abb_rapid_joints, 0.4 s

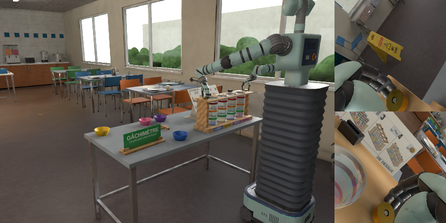R joints 44 44 -67 109 46 -90 105, 444 -138 262, 0 -1 -100, 100 -3 0, 36, tips 12 15 105, 18 64 105, 4 63 105. L joints 55 42 -60 47 130 -143 -127, 452 391 264, 0 0 -100, 96 -27 0, 36, tips 13 -15 105, 17 -63 105, 4 -63 106. Torso joints 451. Base. Camera -754 1767 621, 74 -62 -25, -64 -77 -1
T_ROB_R: MoveAbsJ [43.6,44.0,-67.1,109.3,46.3,-89.7,105.2], vmax, fine, tool0;
T_ROB_R: g_MoveTo 36.0;
T_ROB_R: Set_thumb [12.4,15.0,104.6];
T_ROB_R: Set_index [18.0,64.0,105.1];
T_ROB_R: Set_middle [3.9,63.1,105.0];
T_ROB_L: MoveAbsJ [55.0,42.4,-59.7,46.8,129.6,-143.3,-127.1], vmax, fine, tool0;
T_ROB_L: g_MoveTo 35.7;
T_ROB_L: Set_thumb [12.7,-15.0,104.6];
T_ROB_L: Set_index [17.4,-63.2,105.1];
T_ROB_L: Set_middle [3.5,-63.4,105.5];
Set_torso [451.3];
Set_base [0.0,0.0,0.0];

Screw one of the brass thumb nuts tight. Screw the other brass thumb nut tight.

T_ROB_R: MoveAbsJ [54.7,55.5,-80.3,104.5,58.0,-40.9,43.2], vmax, fine, tool0;
T_ROB_R: g_MoveTo 36.5;
T_ROB_R: Set_thumb [12.3,15.1,104.6];
T_ROB_R: Set_middle [3.9,62.7,104.9];
T_ROB_L: MoveAbsJ [56.8,40.7,-56.7,27.6,143.2,-135.8,-106.1], vmax, fine, tool0;
T_ROB_L: g_MoveTo 35.6;
T_ROB_L: Set_thumb [12.8,-15.1,104.6];
T_ROB_L: Set_index [17.9,-63.2,105.0];
T_ROB_L: Set_middle [3.5,-63.3,105.6];
